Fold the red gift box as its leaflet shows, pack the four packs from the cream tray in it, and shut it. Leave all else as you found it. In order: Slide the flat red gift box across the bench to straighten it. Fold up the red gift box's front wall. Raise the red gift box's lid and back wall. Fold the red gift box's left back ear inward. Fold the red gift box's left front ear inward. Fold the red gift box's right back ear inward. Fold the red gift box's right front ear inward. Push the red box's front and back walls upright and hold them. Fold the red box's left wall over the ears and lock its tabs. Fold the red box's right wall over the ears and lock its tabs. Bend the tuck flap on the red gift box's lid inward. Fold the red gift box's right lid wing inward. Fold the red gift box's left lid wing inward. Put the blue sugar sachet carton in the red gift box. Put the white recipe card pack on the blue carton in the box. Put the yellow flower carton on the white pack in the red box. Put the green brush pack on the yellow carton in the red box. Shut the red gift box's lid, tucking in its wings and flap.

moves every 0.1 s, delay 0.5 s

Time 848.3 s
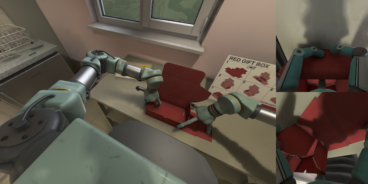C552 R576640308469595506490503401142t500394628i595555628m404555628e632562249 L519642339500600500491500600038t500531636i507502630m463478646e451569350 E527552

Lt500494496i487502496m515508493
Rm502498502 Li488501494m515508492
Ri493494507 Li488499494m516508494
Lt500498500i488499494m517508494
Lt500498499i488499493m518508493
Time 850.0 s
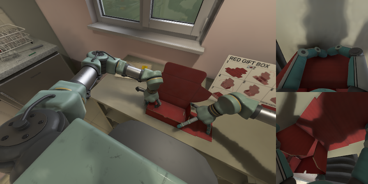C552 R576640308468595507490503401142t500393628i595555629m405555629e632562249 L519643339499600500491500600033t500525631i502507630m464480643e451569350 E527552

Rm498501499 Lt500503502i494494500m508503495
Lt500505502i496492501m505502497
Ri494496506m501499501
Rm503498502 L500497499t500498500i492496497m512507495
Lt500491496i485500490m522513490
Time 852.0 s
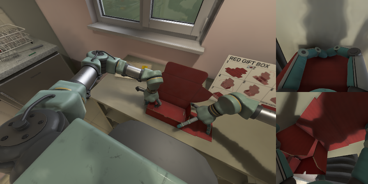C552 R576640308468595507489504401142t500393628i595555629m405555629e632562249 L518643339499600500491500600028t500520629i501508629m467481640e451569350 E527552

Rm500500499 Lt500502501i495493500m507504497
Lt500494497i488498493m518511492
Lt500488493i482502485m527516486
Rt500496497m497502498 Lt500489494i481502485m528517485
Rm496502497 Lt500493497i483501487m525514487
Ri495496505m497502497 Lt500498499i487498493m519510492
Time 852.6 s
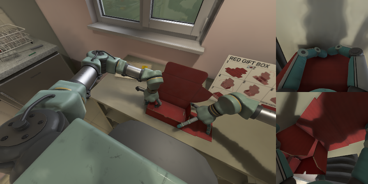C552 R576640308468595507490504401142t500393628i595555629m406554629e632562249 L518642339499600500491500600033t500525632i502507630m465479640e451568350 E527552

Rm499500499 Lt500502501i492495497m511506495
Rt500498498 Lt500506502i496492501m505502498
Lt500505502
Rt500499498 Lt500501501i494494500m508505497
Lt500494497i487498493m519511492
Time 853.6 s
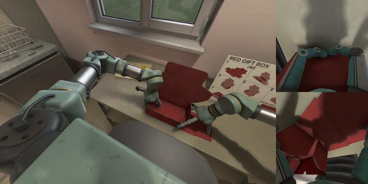C552 R576640308468595507490504401142t500392628i595555629m404556628e632562249 L518642339499600500491500600031t500523630i502507630m466480640e451568350 E527552

Rm503498502 Lt500506502i496492501m505502498
Lt500505502
Lt500502501i494494500m508505497
Rt500497497 Lt500494497i487498493m518511492
Lt500488494i481502486m527517486
Lt500489494i481502485m528517485
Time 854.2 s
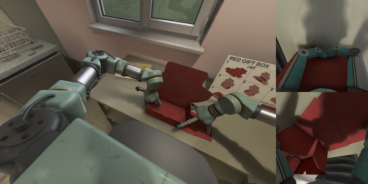C552 R576640308468595507489504401142t500393628i595555629m403556628e632562249 L518642339499600500491500600029t500521630i501508629m467481639e451568350 E527552

Rm498501498 Lt500493497i483500487m525514487
Rt500496497m497501497 Lt500498499i487497493m518510492
Lt500502502i492495498m511506496
Lt500506502i497492501m505502498
Rm496502496 Lt500505502
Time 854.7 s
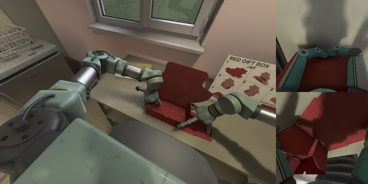C552 R576640308468595507489504401142t500393628i595555629m406554630e632562249 L518642339499600500491500600028t500520629i501508629m467481640e451568350 E527552

Lt500502501i494493500m508505497
Lt500494497i487498493m518511492
Rt500498498 Lt500488493i481502485m527517486
Rm497502497 Lt500489494i481502485m528517485
Rm496502496 Lt500495498i484500489m523513489
Ri495497505m497502497 Lt500499500i488497494m516509493
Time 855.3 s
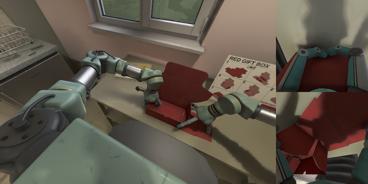C552 R576640308468595507490504401142t500392628i596555629m405554629e632562249 L518642339499600500491500600032t500525631i502507630m466479640e451568350 E527552

Lt500503502i493494499m508505497
Lt500506502i496492501m504502498
Rt500499498i495496505 Lt500505502
Rm500500499 Lt500498499i491495496m512507495
Rm501500500 Lt500491496i485500490m522514490
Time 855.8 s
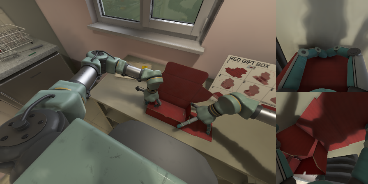C552 R576640308468595507489504401142t500391627i595555629m403555628e632562249 L518642339499600500491500600028t500520629i502508629m467481639e451568350 E527552

Ri495495506 Lt500487493i481502484m528517485
Rm498501498 Lt500491495i481502485
Rt500497498 Lt500495498i484500490m522513490
Lt500499500i489497495m515509494
Lt500504502i494494499m508504497
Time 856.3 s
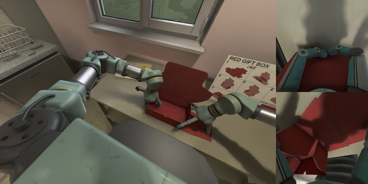C552 R576640308468595507490504401142t500393628i596556628m404556628e632562249 L518642339499600500491500600031t500523630i502507629m466480640e451568350 E527552

Rt500498498 Lt500506502i496492501m504502498
Rt500498498 Lt500505502
Lt500498499i491496496m512508495
Lt500491496i485500490m522514490
Rm498500499 L501498499t500487493i481503484m528517485
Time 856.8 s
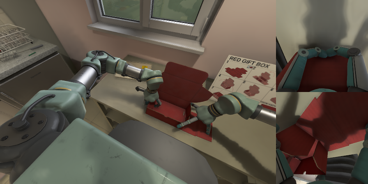C552 R576640308468594507489504401142t500392627i596556628m404556628e632562249 L518642339499600500491500600028t500520629i501508629m467481640e451568350 E527552

Lt500491495i481502485
Ri494495505 Lt500495498i484500490m522513490
Rm501499501 Lt500499500i489497495m515509494
Rm502498501 Lt500504502i494494499m508504497
Rm502498501 Lt500506502i496492501m504502498
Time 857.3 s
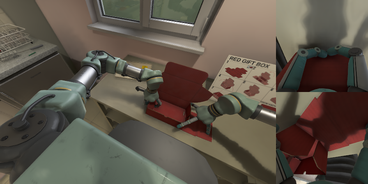C552 R576640308468594507490504401142t500392628i596555628m404556628e632562249 L518642339499600500491500600028t500520629i502508629m467481639e451568350 E527552

Rt500498498m501499501
Lt500499500i493494499m509506497
Rm498502498 Lt500492497i486499492m519512492
Lt500487493i481502484m528517485
Ri496496504 Lt500490494i481502485
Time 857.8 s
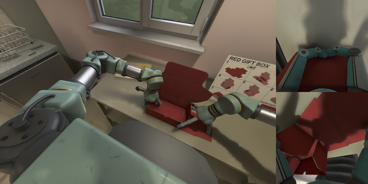C552 R576640308468595507490504401142t500392628i595555629m405554629e632562249 L518642339499600500491500600030t500522630i502508629m467481640e451568350 E527552

Lt500496498i485499490m521512490
Lt500500501i490496495m513508494
Lt500505502i495493500m506504497
Lt500506502i496492501m504502498
hold
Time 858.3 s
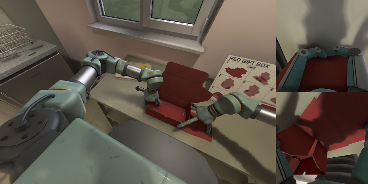C552 R576640308469595506490503401142t500392628i595555629m404555628e632562249 L518642339499600500491500600028t500520629i502508629m467481640e451568350 E527552

Lt500496499i490497496m514509495
Ri496496504 Lt500489495i483501489m524514489
Lt500488494i481502485m528517486
Lt500493496i483500487m524514487
Lt500498499i487498493m517510492
Lt500502501i492495498m510506496
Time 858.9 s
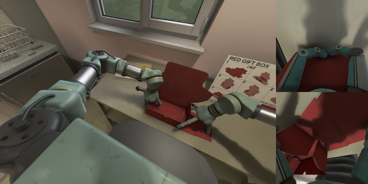C552 R576640308469595507490503401142t500392628i595555629m404555628e632562249 L519642339499600500491500600032t500525631i502507630m466479640e451568350 E527552

Lt500506502i496492501m504502498
Lt500505502
Lt500501500i493494498m508505496
Ri497497503 Lt500493497i486499492m519512492
Lt500487493i481502484m527517485
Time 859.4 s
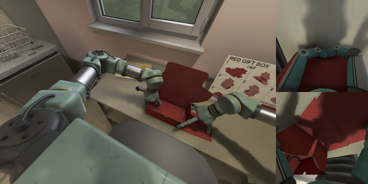C552 R576640308468595507489503401142t500392628i595555629m404555628e632562249 L519642339499600500491500600028t500521630i502508629m468481640e451568350 E527552

Lt500489495i481502485
Lt500494497i483500488m524513488
Lt500498499i487497493m517509492
Lt500502501i492494498m510505496
Lt500506502i496492501m504502498
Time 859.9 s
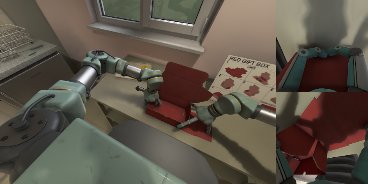C552 R576640308468595507490503401142t500392628i595555629m404555628e632562249 L519642339499600500491500600028t500520629i502508629m467481639e451568350 E527552

Lt500505502
Lm505503498
Lt500494498i488497494m516510493
Lt500488494i482501487m525515487
Lt500488494i481502485m527517486
Lt500492496i482501486m526515486
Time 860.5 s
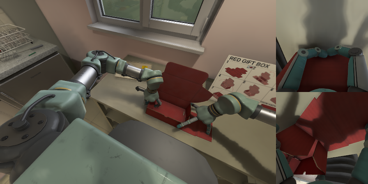C552 R576640308468595507490504401142t500392628i595555629m404555628e632562249 L519642339499600500491500600032t500525631i502507630m466480640e451568350 E527552

Lt500497499i486498492m519511492
Lt500501501i491495497m512507496
Ri498497503 Lt500506502i496492501m504503498
Lt500506502m504502498
Rt500498499 Lt500503502m505503498
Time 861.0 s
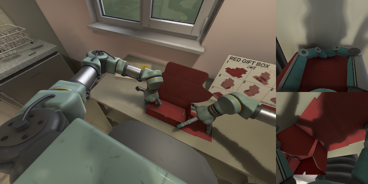C552 R576640308468595507490504401142t500392628i595555629m404555628e632562249 L518642339499600500491500600027t500520629i502508629m468481639e451568350 E527552

Ri497497504 Lt500495498i488498494m516510493
Rt500499499m500499500 Lt500488494i482502487m525516487
Lt500488493i481502484m527517485
Ri496496504 Lt500492496i482501486m526515487
Lt500497498i486498491m519511491
Rm498500498 Lt500501500i491495496m512507495
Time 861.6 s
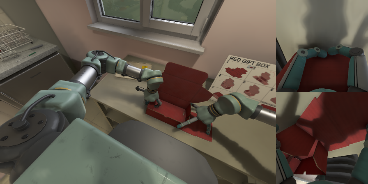C552 R576640308468594507490504401142t500390627i597556628m405556628e632562249 L519642339499600500491500600031t500524631i502507630m466480640e451568350 E527552

Ri495496504 Lt500506502i496492501m504502498
Rm498501498
Ri496497504m497501497 Lt500503502m505503498
Ri496497504m497502497 Lt500495498i488497494m516510493
Lt500488494i482501487m525515487
Rm497502497 Lt500488494i481502485m527516486
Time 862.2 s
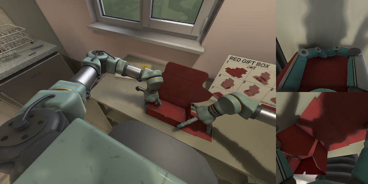C552 R576640308468594507490504401142t500391627i596555628m406554630e632562249 L519642339499600500491500600028t500521629i502508629m468481639e451568350 E527552

Lt500492496i482501486m526515487
Lt500497499i486498492m519511492
Lt500501501i491495497m512507496
Lt500506502i496492501m504503498
Lt500506502m504502498
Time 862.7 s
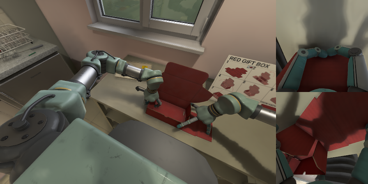C552 R576640308468595507490503401142t500391627i596555628m404555629e632562249 L519642339499600500491500600028t500520629i502508629m468481639e451568350 E527552

Rm499500499 Li496492501
Lt500495498i489497495m515509494
Rt500500499 Lt500488494i483501487m524515488
Rm500500499 Lt500493499i489502494m520513492
Rt500500499 L501500499t500512512i512489512m504502503
Rt500499499m499501499 Lt500538518i541468519m482490508
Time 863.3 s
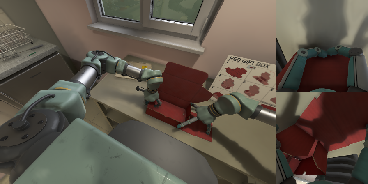C552 R576640308468595507490504401142t500391627i596555628m404556628e632562249 L519642339499600500491500600032t500525631i502507630m467480640e451568350 E527552

Rt500498499 Lt500543514i549466516m474486506
Ri495496505m497502497 Lt500532505i543468506m473485502
Rm499500499 Lt500513500i525482499m483491499
Lt500504499i512490498m493496499
Li506495498m501501500
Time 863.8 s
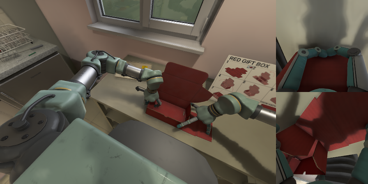C552 R576640308468595507490504401142t500393628i596555628m406554630e632562249 L519642339500600500491500600033t500527637i507505636m468481642e452568350 E527552

Rt500499499 Li504497498m504502500
hold
hold
hold
Ri495495505 Li499500501
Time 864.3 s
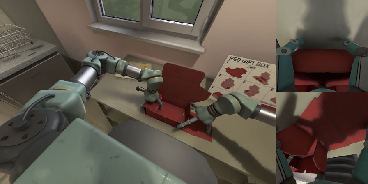C552 R576640308469595506490504401142t500391627i596556628m405555629e632562249 L519642339500600500491500600120t500566647i557467647m438464646e451569350 E527552

L499499499i499501501
Li498501501
Rt500498499 Li498501501
Li498501501m501500501
hold
Ri495495505
Li499501500
L500497500
Rt500501499 L500489500500500499500
Rm498501498 L500478500m501501500
Rt500500499 L500469499500500498500
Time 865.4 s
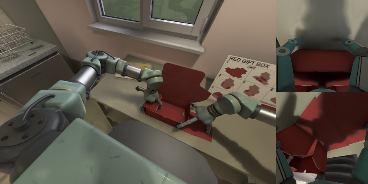C552 R576640308469595506490503401142t500390627i596555628m405555629e632562249 L519642339500600500491500600118t500567647i558466647m442466647e451569350 E527552

L499464499499500498500
Rm499501499 L496459501498500496500
Rt500498498 L492454503497500493500
L487449505495500490500m499499500
Rt500497498 L483445507494500488500
Rt500496497m501499501 L480443508494500487500i500499500
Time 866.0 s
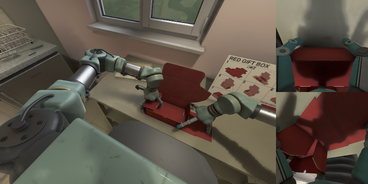C552 R576640308469595506490503401142t500392627i596555628m404555628e632562249 L519637339501600500492500600117t500567647i558467647m442467647e450565351 E527552

L480445508494500487500e454479492
L485458506
Rt500497497m501499501 L491475504497500494500
hold
L499496500
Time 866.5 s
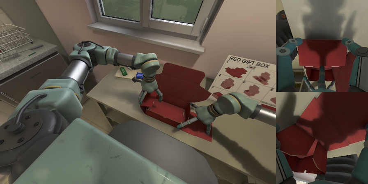C552 R576640308469595506490503401142t500392628i596555628m403556627e632562249 L515619340512599495492506599117t500567647i558467647m442466647e437557350 E527552

Ri495496505
Rm500499500
hold
L497504501498500497500t500492500i494504500m506504500
Rt500497497 L491514504495500490500t500488500i491506500m509506500
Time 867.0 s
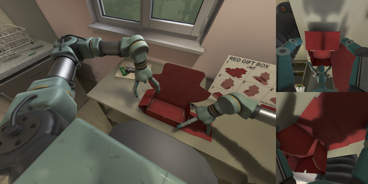C552 R576641308469595506490503401142t500392628i596555628m405555628e632562249 L511607342522597490493512599118t500567647i558466647m442466647e428553349 E527552

Rm498500499 L484523508492501484500i491506500m510505500
L479529510490501480500t500494500i490506500m510505500
Rm498500499 L478532510490501478500t500497500i490505500m510505500
Ri494495506 L479534510490500477500t500496500i496502500m508505500
Rm501500500 L484534508491499478500t500494500i496502500m504503500
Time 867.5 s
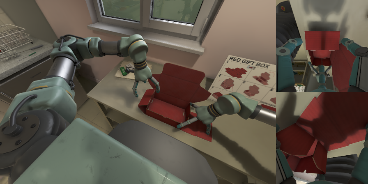C552 R576641308468595506490504401142t500392628i596555628m406554630e632562249 L511607342523597489493513599110t500562647i555468647m445468647e426554348 E527552

Rt500498497 L491533505492499481500t500493500i497502500m502502500
Rm501500501 L499531501493499484500t500497500i489506499m509505499
L505529497494500487500t500498500i498501500m501500500
L507523496496500490500t500498500m499499500
Rt500496497
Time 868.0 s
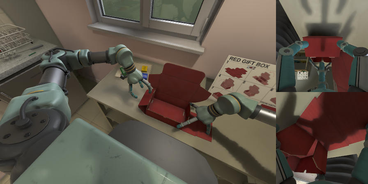C552 R576641308468595507490504401142t500392628i596555628m403555627e632562249 L505618345547585477499527596083t500552647i542475647m459476647e408567338 E527552

Li502499500
hold
Rm502499501
Rt500497497
hold
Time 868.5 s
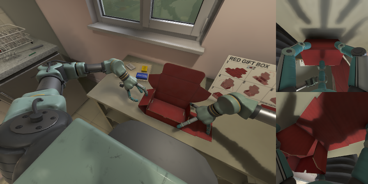C552 R576641308468595506490503401142t500394628i596555628m403556628e632562249 L505629346562572470505535594074t500546647i538478647m462478647e405575334 E527552

hold
hold
Ri493495506 L501499498
Rm498501498
hold
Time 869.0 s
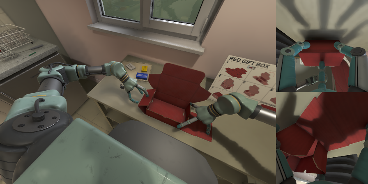C552 R576641308468595506490504401142t500392628i596555628m406554630e632562249 L505630346564571470505535594075t500545647i539477647m461477647e405575334 E527552

Rm497501497
L501499499
hold
Ri494495506m497502497
L502499499
Rm497502497 L507501496
L513502493
L517501491
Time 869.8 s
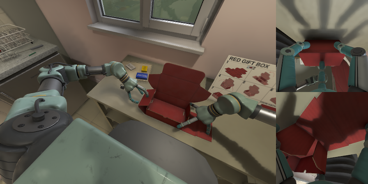C552 R576641308469595506490503401142t500392628i595555629m406554630e632562249 L505630345564571470505535594075t500545647i539477647m461477647e405575334 E527552

Rm498501498 L518497490
L519493490501500503500
L520490489503500507500
Rm499500499 L522489489506500513500
L523490488508500517500m500501499
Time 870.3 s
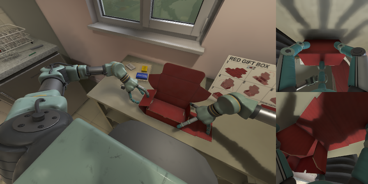C552 R576641308469595506490503401142t500392628i596555628m404556628e632562249 L508631344564571470506535594075t500545647i539477647m461477647e407576335 E527552

L523493489510500520500
Rm500500499 L521497490511500522500m499500500
L517502492513500526500m500499501e557476526
Rm499500499 L512505494514499528500
L507505496511499522500
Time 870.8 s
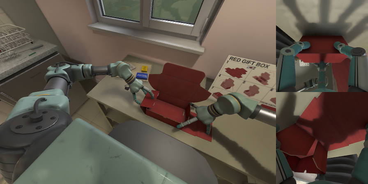C552 R576641308469595506490503401142t500392628i596555628m403556627e632562249 L515629341558577472503532595075t500545647i539477647m461477647e415575340 E527552

Rm497502497
hold
Ri493494507 Lm500501500
Rm498501498 L500499500501500501500
hold
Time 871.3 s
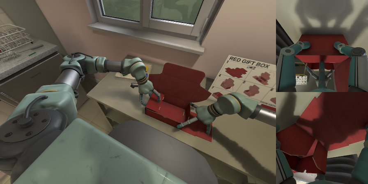C552 R576640308468595506490503401142t500392628i596555628m406554629e632562249 L520629338531594484495518598075t500545647i540477647m460477647e434567349 E527552

hold
L502501499503500506500t500496496i496502496
L502503498506500512500t500495495
L503506498508500517500t500495495i494503494
Rm499500499 L502508498509500518500t500494494i495503494
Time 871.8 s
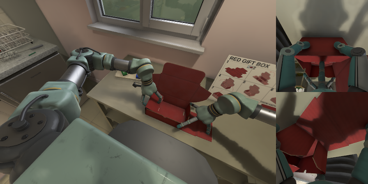C552 R576640308469595506490503401142t500392628i596555628m404555628e632562249 L521630338523597489493513599075t500545647i540477647m461477647e437565349 E527552

L501508499507500515500t500494494i495502494
L500506499506500511500i496502494
L499505500i496502494
L499504500i495503496
L498505500t500500499i495503498
